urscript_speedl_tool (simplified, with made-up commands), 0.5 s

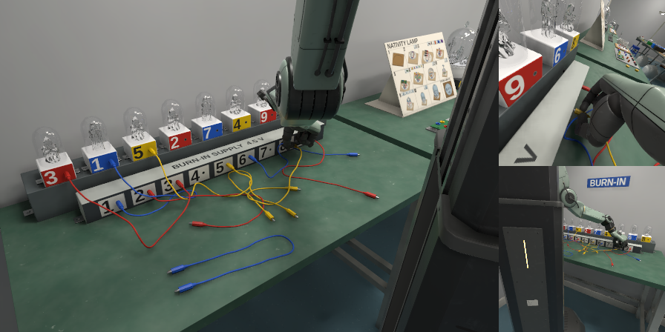R 147 528 1014, -14 97 22, 84 0 55, 0, tips 20 44 129, 24 67 132, 8 54 75, -13 52 67. Base. Camera 554, 0 51 86, 100 0 0

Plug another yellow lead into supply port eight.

speedl(in_tool([0.009, 0.000, 0.004, 0.00, -0.01, 0.01]), a=5)
rq_move(255)
set_thumb([0.001, 0.008, -0.006])
set_index([0.001, -0.009, -0.008])
set_middle([0.000, 0.000, 0.000])
set_ring([0.000, 0.000, 0.000])
set_base([0.000, 0.000, 0.000])
